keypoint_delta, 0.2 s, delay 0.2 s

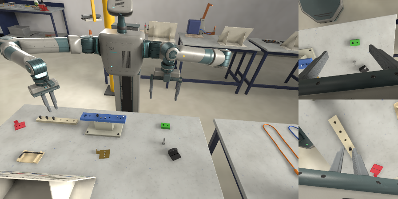R -517 616 710, 0 100 0, -66 0 -76, 25. L 111 514 731, 0 100 0, 100 0 -5, 128. Base. Camera 724, 4 59 81, 100 -6 0

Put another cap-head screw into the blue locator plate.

R478518505495501502506501494 L500500500 B500500500
